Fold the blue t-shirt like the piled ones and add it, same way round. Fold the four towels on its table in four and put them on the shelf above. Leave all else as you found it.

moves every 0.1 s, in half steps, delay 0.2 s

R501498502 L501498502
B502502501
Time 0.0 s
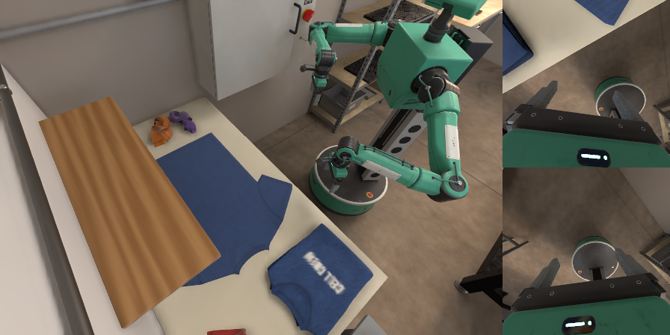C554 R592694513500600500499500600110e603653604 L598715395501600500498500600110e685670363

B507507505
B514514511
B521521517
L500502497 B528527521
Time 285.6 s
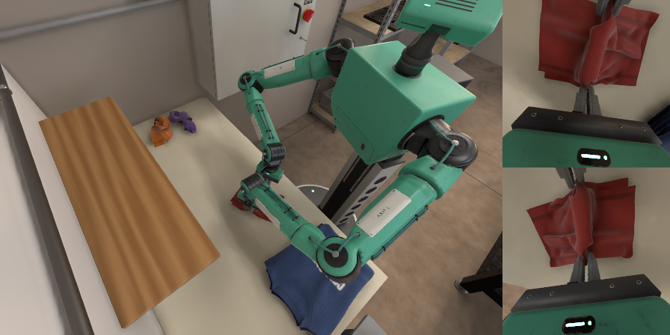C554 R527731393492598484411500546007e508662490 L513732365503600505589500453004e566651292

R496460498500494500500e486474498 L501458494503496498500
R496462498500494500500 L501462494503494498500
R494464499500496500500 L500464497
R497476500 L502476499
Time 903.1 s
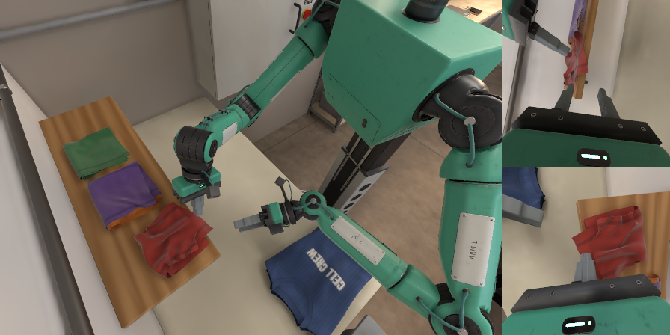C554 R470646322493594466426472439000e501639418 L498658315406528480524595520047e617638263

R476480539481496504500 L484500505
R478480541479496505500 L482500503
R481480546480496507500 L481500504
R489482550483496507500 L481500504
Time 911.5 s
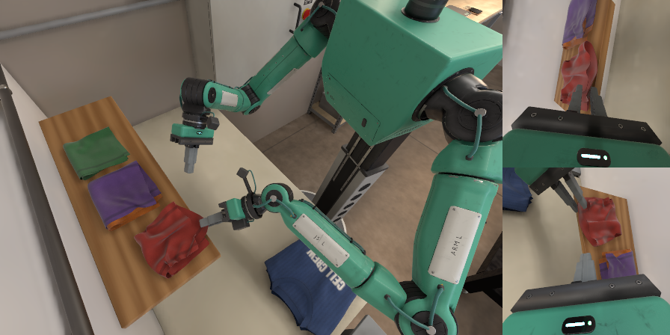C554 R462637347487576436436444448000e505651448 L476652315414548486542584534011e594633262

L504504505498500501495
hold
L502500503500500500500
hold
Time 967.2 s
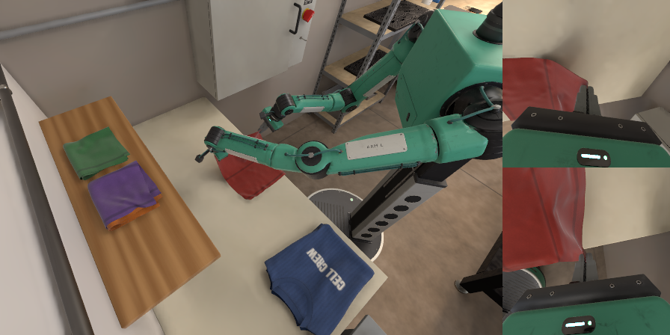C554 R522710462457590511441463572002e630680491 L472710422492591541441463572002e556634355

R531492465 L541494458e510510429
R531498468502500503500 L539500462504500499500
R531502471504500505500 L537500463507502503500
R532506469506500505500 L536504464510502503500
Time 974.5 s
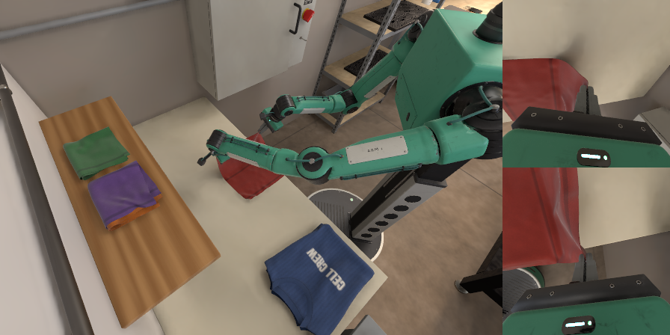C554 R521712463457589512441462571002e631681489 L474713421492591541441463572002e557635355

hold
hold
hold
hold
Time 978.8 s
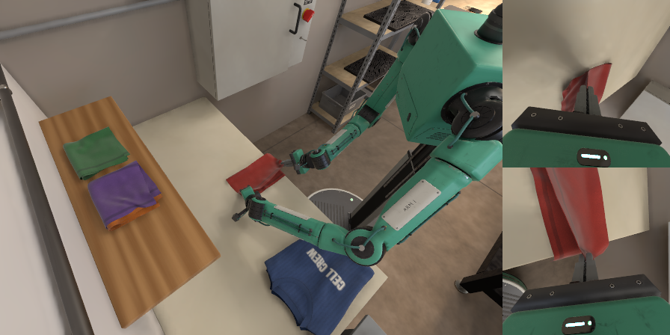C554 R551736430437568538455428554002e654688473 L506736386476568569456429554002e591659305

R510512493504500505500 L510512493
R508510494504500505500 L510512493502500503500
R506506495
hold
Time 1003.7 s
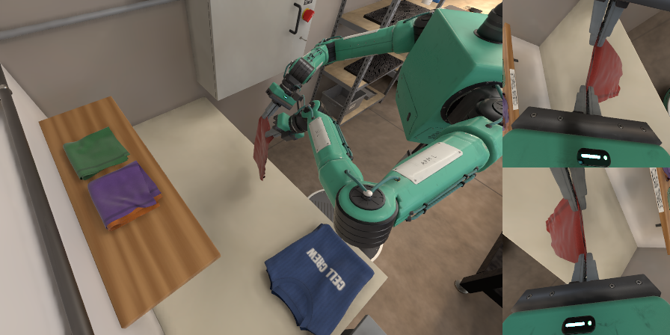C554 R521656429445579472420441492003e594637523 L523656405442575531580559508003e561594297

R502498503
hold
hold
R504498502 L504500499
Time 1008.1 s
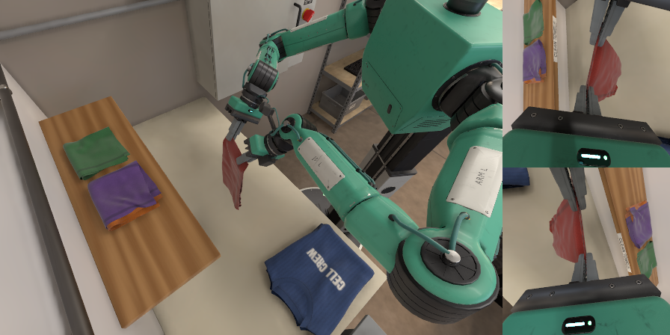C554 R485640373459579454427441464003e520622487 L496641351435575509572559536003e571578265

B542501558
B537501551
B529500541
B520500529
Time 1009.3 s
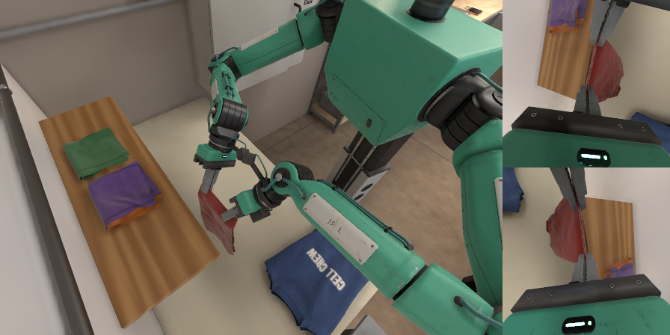C554 R475640333470579446438441448003e482622452 L491641314434575493562559552003e583578247

hold
hold
L502498503
hold
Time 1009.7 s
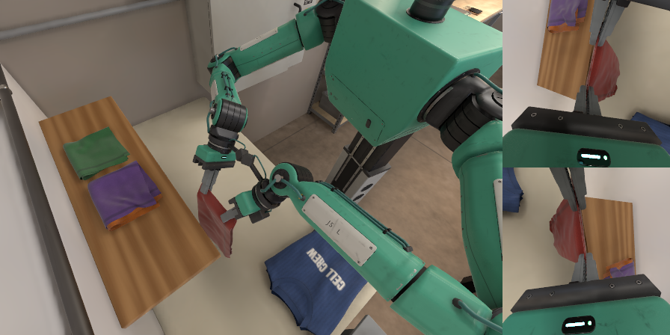C554 R475640333470579446438441448003e482622452 L491641314434575493562559552003e583578247

hold
R501498502 L501498502
hold
hold
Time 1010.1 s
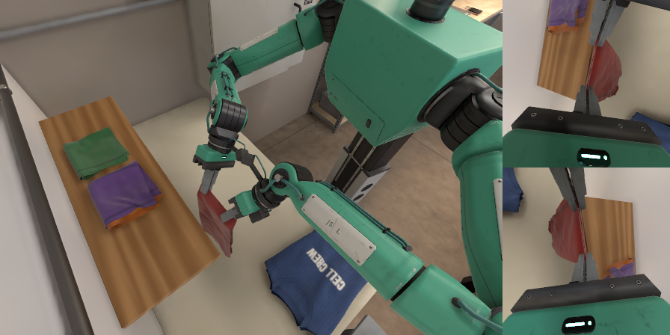C554 R475640333470579446438441448003e482622452 L491641314434575493562559552003e583578247

hold
hold
hold
hold
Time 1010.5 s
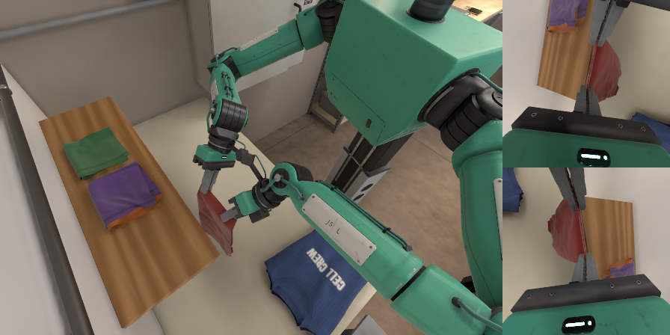C554 R475640333470579446438441448003e482622452 L491641314434575493562559552003e583578247

hold
hold
hold
hold
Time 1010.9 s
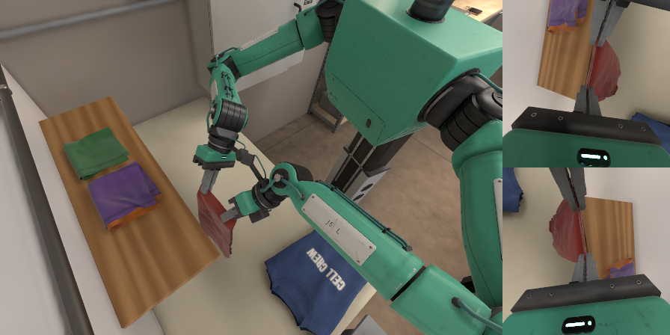C554 R475640333470579446438441448003e482622452 L491641314434575493562559552003e583578247

hold
hold
hold
hold
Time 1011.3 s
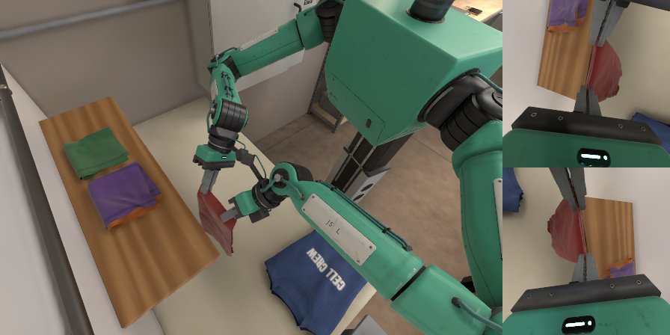C554 R475640333470579446438441448003e482622452 L491641314434575493562559552003e583578247

hold
hold
hold
hold
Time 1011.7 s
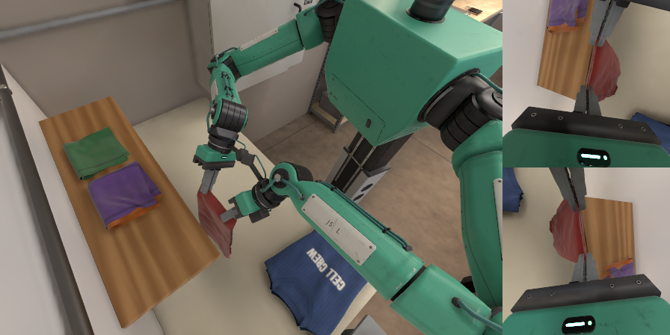C554 R475640333470579446438441448003e482622452 L491641314434575493562559552003e583578247

hold
hold
hold
hold
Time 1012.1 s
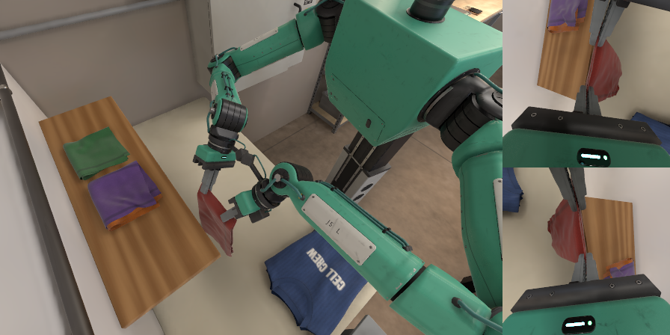C554 R475640333470579446438441448003e482622452 L491641314434575493562559552003e583578247

hold
hold
hold
R485500496502500496500 L484498495502500496500
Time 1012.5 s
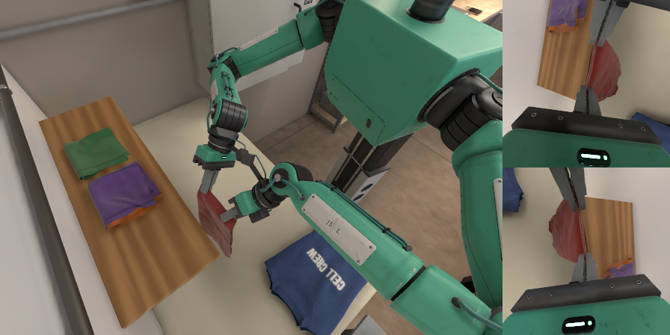C554 R475640333470579446438441448003e482622452 L491641314434575493562559552003e583578247

R467502489504500495500 L465498489504500495500
R460502482505502494500 L457498484505500494500
R459500480505502494500 L457498482503502493500
R460496479 L459496480504502495500
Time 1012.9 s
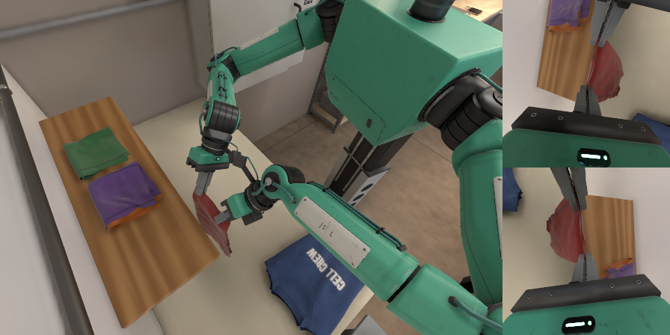C554 R469641330473581448435445447003e481620449 L485641312437578495564555553003e580577248

R463498480503500498500 L463496480504500495500
R465498479505500496500 L465496479e485488506
R464496477504500495500 L464496477503500498500
R464494474 L464494474503500498500
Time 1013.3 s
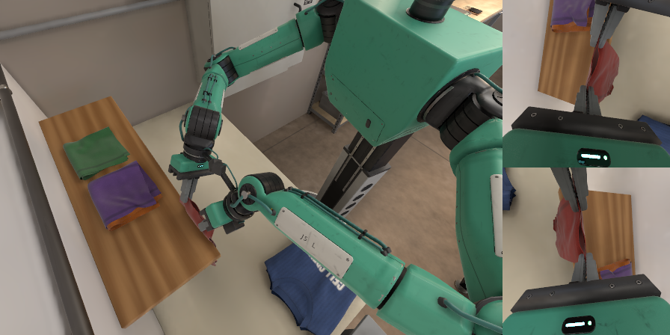C554 R460641325475584451434449446003e480617442 L476641307440580497566552554003e577575249

R463488473502500499500 L464490474503500498500
R467484475 L467484475
R468478476500500500500 L468478476500500497500
R469474478500500500500 L471474477
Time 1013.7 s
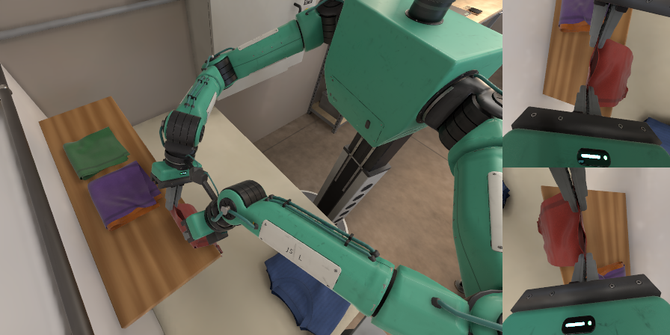C554 R452639319477585453433451445003e480614435 L468640300442581499567549555003e575573250

R469472478502500499500 L470472479
R469472478502500499500 L470472479502500499500
R472472478 L471470477e481484511
R469472478 L471470477
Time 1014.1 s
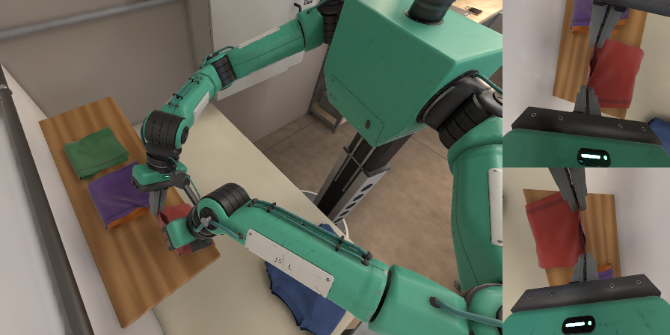C554 R446634314478586453432452444003e479610430 L462635296443582499568548555003e574572251

R469472478 L471470477
R469472478498500501500 L471474477498500501500
R471470477497500502500 L469470478498498504500
R469470478498500504500 L469470478498498504500
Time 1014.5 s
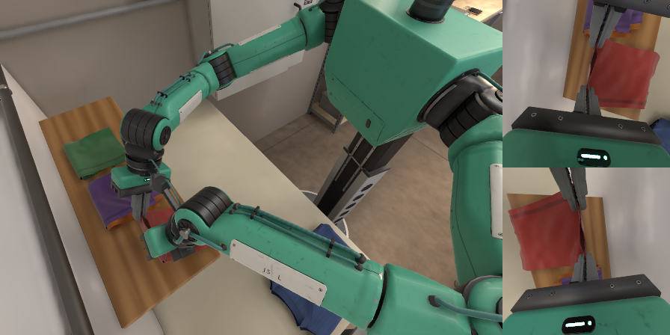C554 R438628308479586453432452444003e480602420 L454629289443582500568548555003e570568253

R470470479 L472470478497500502500
R472468478498500504500 L472468478497500502500
R472468478 L472466478
R472466478497502502500 L472466478498500504500
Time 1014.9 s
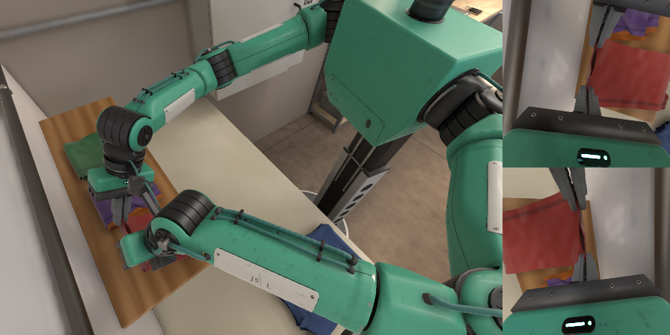C554 R432622302477585452433450445003e481596413 L447623284441581498567550555003e568567255

R474468482497502502500 L474468482
R486480491 L484478492e482492513
R496490501
hold
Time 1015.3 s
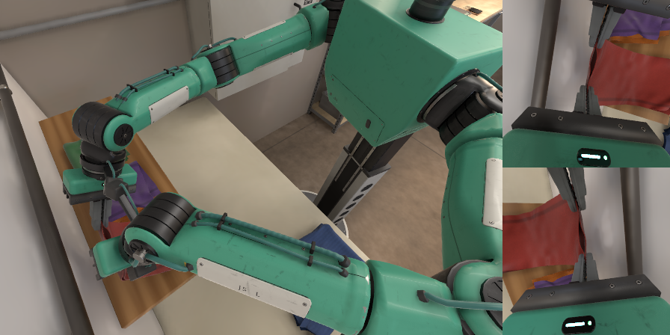C554 R426617298476584451433449446003e483590406 L442617279440580498566551554003e565565257

hold
R504498505
hold
hold
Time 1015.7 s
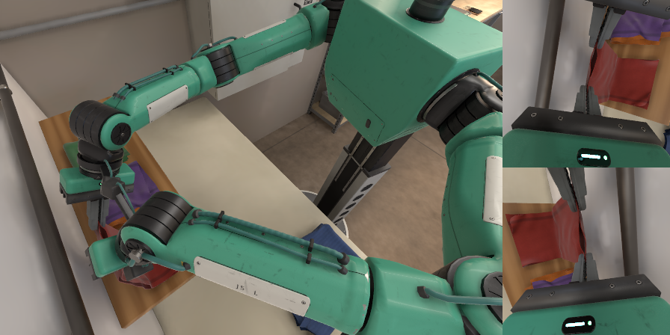C554 R426617298475583451433448446003e482590407 L442617279440580497566552554003e565565257

hold
hold
hold
hold
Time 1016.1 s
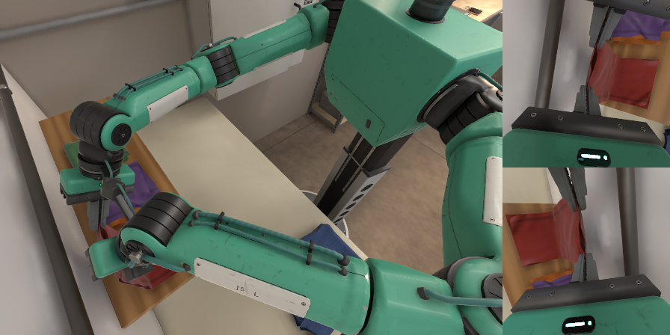C554 R426617298475583451433448446003e482590407 L442617279440580497566552554003e565565257

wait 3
R496510498500500503500 L495510496498500501500
R490522493496498505500 L489524491495500504500
R491530491495498506500 L489532491495500506500
R494530495495500506500 L492530496495500506500
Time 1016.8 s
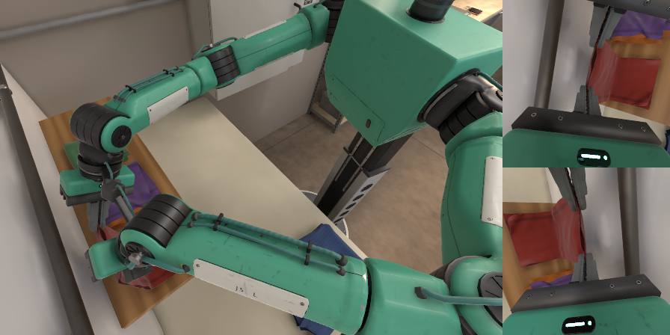C554 R425619297474583450435447446003e483591405 L440620278439579496566553554003e564566257

R504530502493500507500 L501530502493500507500
R511528509493500507500 L510528507493500507500
R518522519493500507500 L519520516494500509500
R524514520495500506500 L524516520495500506500
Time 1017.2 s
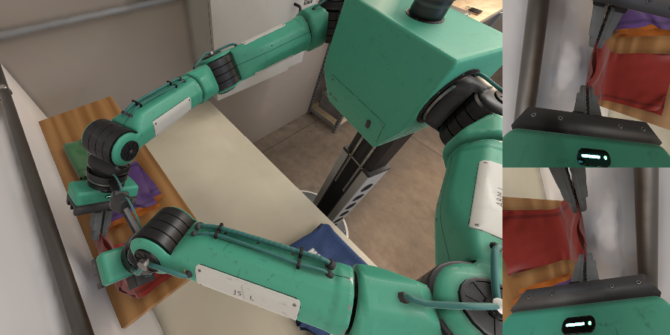C554 R425626296470579447437441448003e483597409 L440627277435576493563559551003e565570257

R526516523495500506500e492526533 L527516520495500506500
R528516522495500506500 L525516521495500506500
R525516521495498506500 L525516521495500506500e506508495
R525516521494498505500 L525516521495500506500
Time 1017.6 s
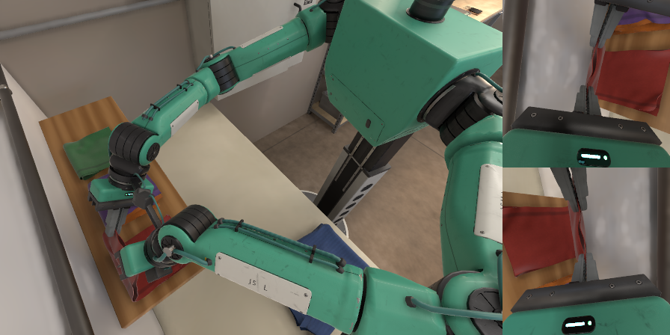C554 R430630300466575443441436451003e481604418 L445631281431572490560564549003e569572254

R525518521494500505500 L525516521495500506500
R527518520495500506500 L525518521495500506500
R524518520495500506500 L524518520495500506500
R524518520493500507500 L524520520493500507500
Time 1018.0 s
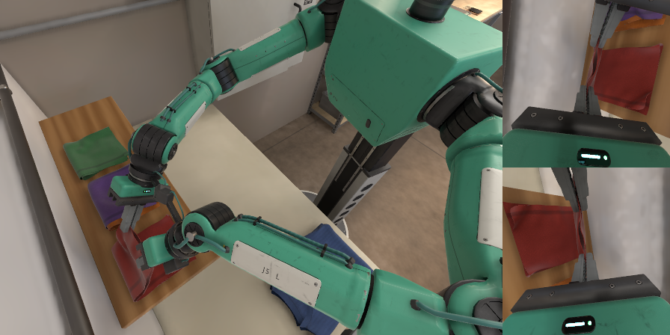C554 R435634304463571440444432453003e481610425 L450635285428568487557568546003e572575252

R522518521493500507500 L521520519493500507500
R521520519493500507500 L521520519494500509500
R521522519493500507500 L521522519494500509500
R523524518494500509500 L520524518493500507500
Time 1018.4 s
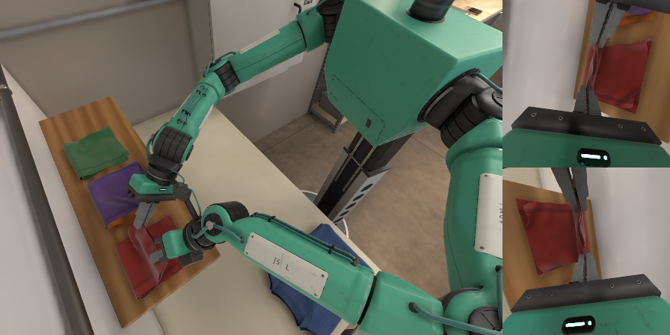C554 R439638307460567438447427456003e482615431 L454639288425564485554573543003e573578252

R520524518494500509500 L520522518493500507500
R519524516495500506500 L520522518495500506500
R519526516495500506500 L519526516495500506500
R517522517495500506500 L516524515495500506500e496520505
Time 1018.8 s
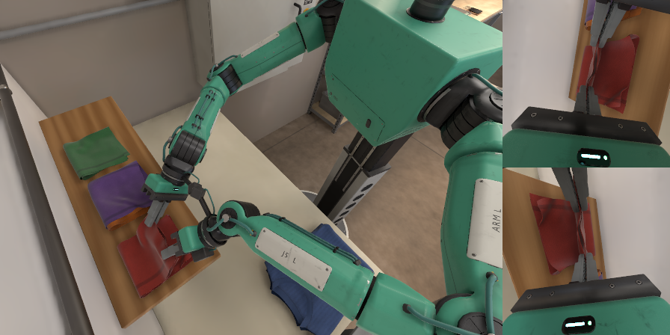C554 R443645310456561435452422460003e484623438 L459645292421559482549578540003e576586251

R511514512 L511514512e495510504
L505504506
R501498502
hold
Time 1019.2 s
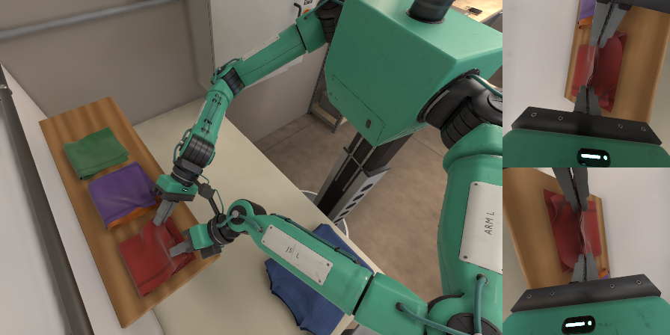C554 R445648312454558433454420462003e486627441 L461648294420556481547580538003e576589251

hold
hold
R507498507498500501500 L506498505500500503500
R510500510497500502500 L510500507498500504500
R511502512497500502500 L511502509496500505500
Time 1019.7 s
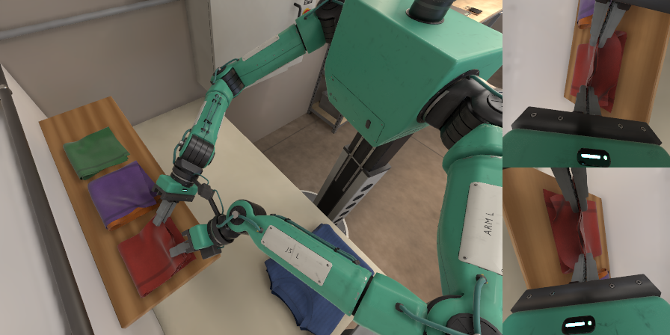C554 R445648312454558433454420462003e486627441 L461649294420556481547580538003e576589251

R511502509497500502500 L510502510
R511506509498500504500 L510504510498500504500
R510506507 L510506507497500502500
R510506507497500502500 L510508507497500502500
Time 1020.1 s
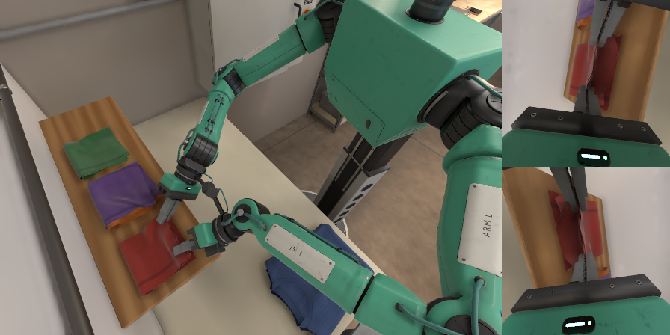C554 R447649314453556432455418464003e487629443 L463649295418554480545582537003e577591251

R507506507 L507508507
R506506505
hold
hold
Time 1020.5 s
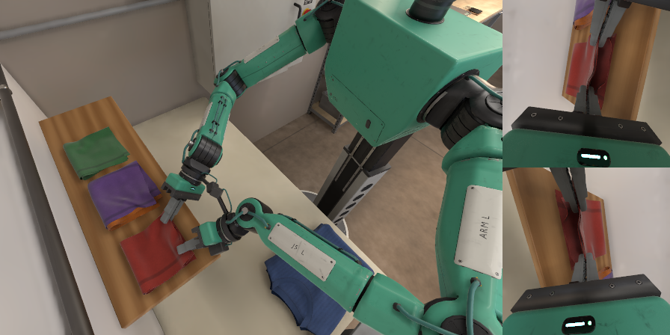C554 R449651315452555431456417465003e488631445 L464651296417552479543583535003e578593251

hold
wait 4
R500494503500500500510 L502494503500498500510
R498492501501500502516 L502492503500498500516
R498492501 L501492504
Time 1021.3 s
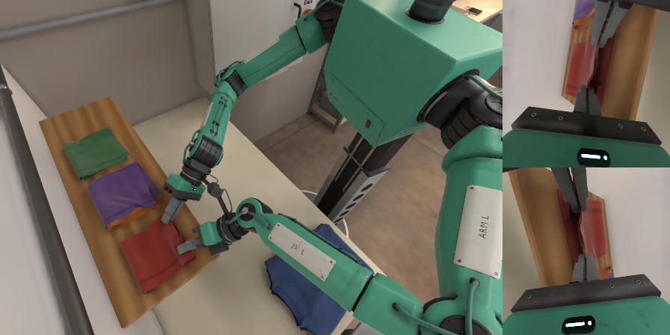C554 R449651315452555431456417465004e488631445 L464652296417552479543583535004e577593251

R501494502 L501492502498500501500
R501494502498500501500 L501494502
hold
hold
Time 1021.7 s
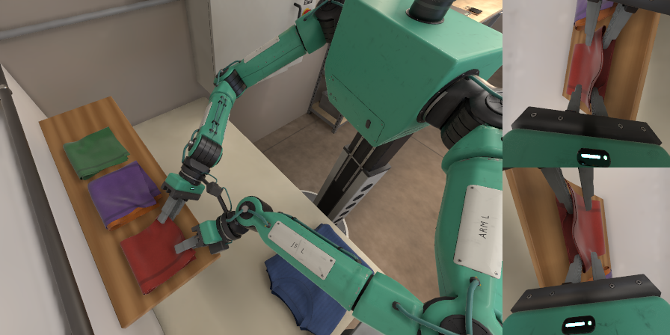C554 R448650315452555432457417464019e488631444 L464650296417552478543583536019e577593251

R511496512 L512496506
R518494522 L523494511
R522492524 L528492512
R522492524 L528490515
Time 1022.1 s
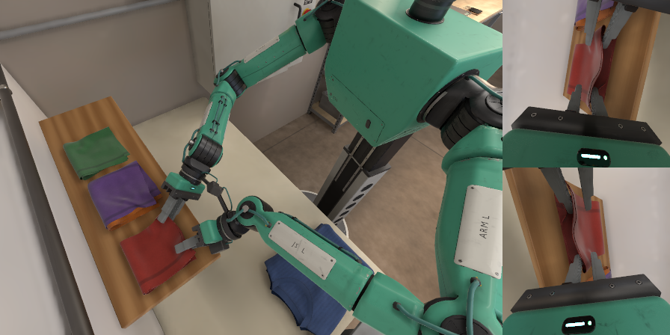C554 R450649316452554431457417465019e488631447 L465650297417552478543583535019e578593251

R521492522500500497500 L527490513502500499500
R519492523500500497503 L527492513502500499503
R519492523500500500503 L527492513e508492494
R521490522 L527490513
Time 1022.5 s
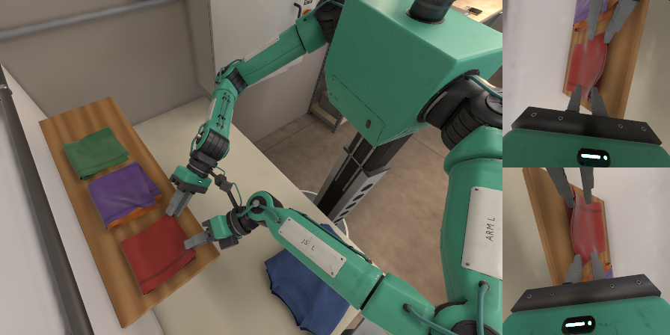C554 R453648320452555431457417465019e488632450 L470648299418552478543583536019e581593250

R520488520 L527488513
R520488520 L527488513
R518486519 L525488511
R518486519502500499500 L525486511502500499500
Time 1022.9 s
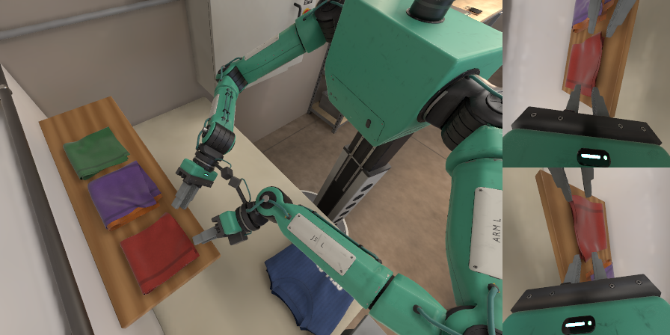C554 R458646325452555431457417464022e489632455 L476647301418552478543583536022e583592248

R518486519502500496500 L524486512503500498500
R518484519504500495500 L524484512502502496500
R518482519 L524482512502502496500
R518480519503500498500 L524480512504500495500
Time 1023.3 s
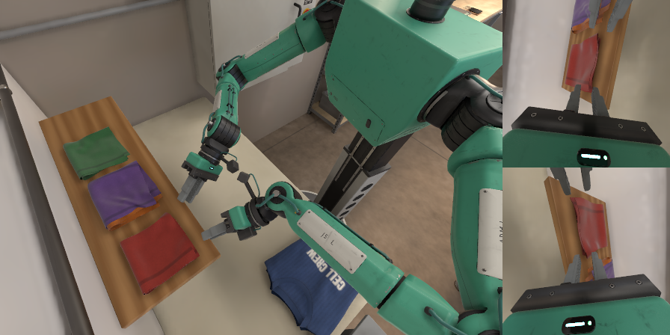C554 R461644329453556432455418464022e488632457 L481644304418554479544582537022e586590247

R517480517504500495500 L522480514
R516480515504500495500 L518482512502500496500
R510488510e492486503 L513490508
L505494504
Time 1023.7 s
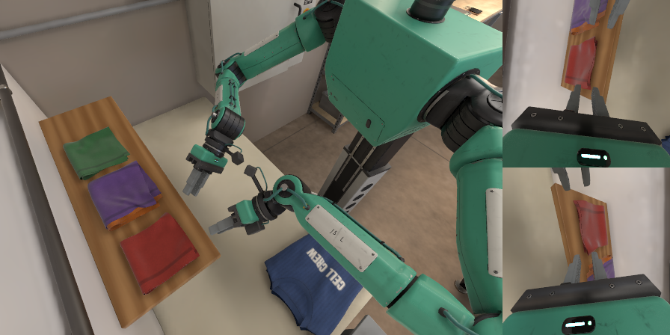C554 R465640332455559434453421461022e487630459 L486640306420557481547580538022e587588246

hold
hold
L501498502
hold
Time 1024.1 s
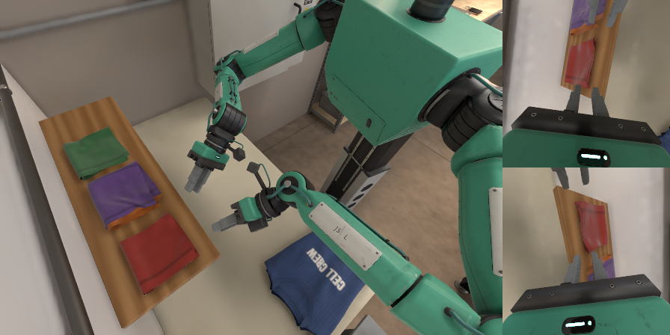C554 R465639333455560434452421461022e487628459 L487639306420557481548579539022e587588246

R503496515500500500518 L510498500500500500518
R506496535 L522498496
R507498551500500500525 L534496495500500500530e523494491
R509498557 L536496496e523490491
R509498557500500500518 L536496496500500500517e526494491
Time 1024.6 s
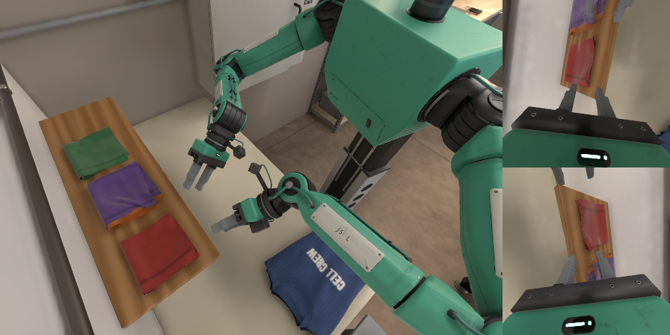C554 R466639337455560434452421461050e487628465 L490639305420558481548579539050e591587245

R508498556 L534498493
R508500556500500500517 L534500493500500500518
R508500556 L534500493
R508498556500500500518 L535498494500500500518
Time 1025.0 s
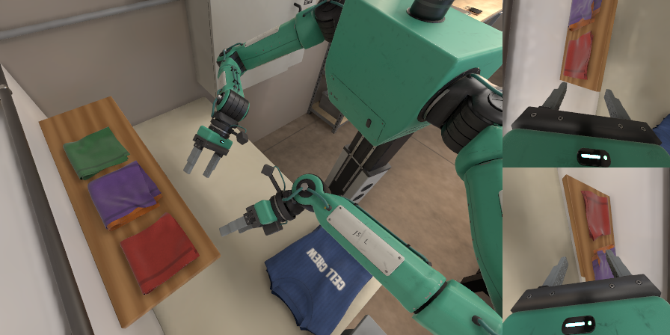C554 R468639349455560434452421461085e489627477 L497639304420558481548579539085e597586243

R508498556 L534496495
R506498543 L526498496
R505498521 L514498499
hold
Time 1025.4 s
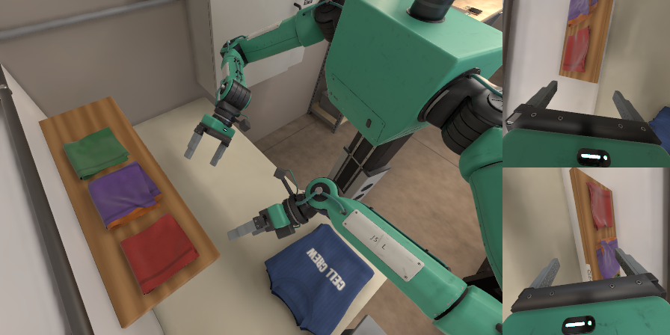C554 R469639361455560434452421461110e492624489 L504639302420558481548579539110e604586241

R500500500
hold
hold
hold
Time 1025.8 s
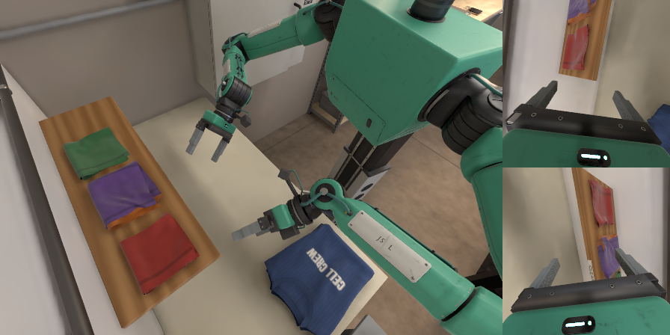C554 R469639362455560434452421461110e492624489 L505639302420558481548579539110e604586241

hold
hold
hold
hold
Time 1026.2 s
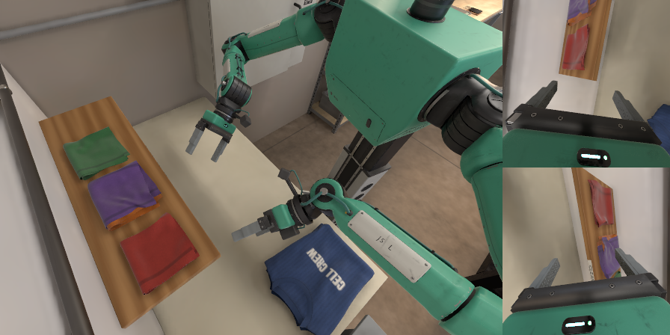C554 R469639362455560434452421461110e492624489 L505639302420558481548579539110e604586241

hold
hold
hold
hold
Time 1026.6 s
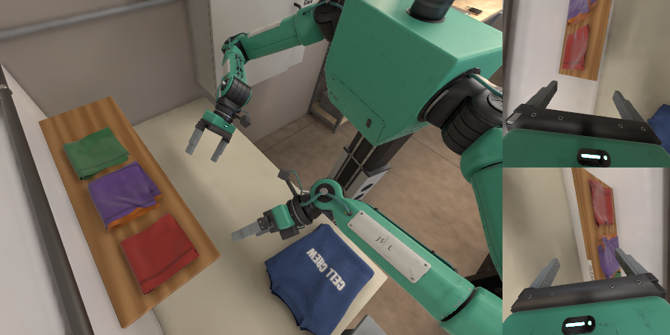C554 R469639362455560434452421461110e492624489 L505639302420558481548579539110e604586241

hold
hold
hold
hold
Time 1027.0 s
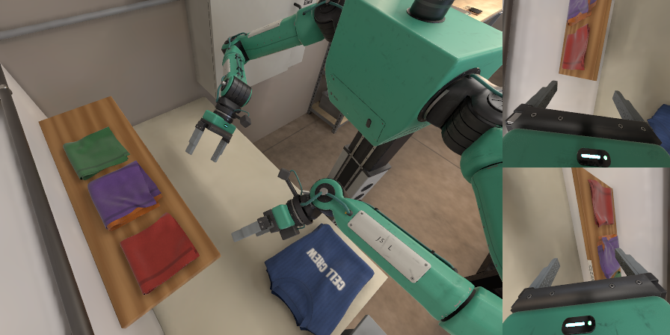C554 R469639362455560434452421461110e492624489 L505639302420558481548579539110e604586241

done
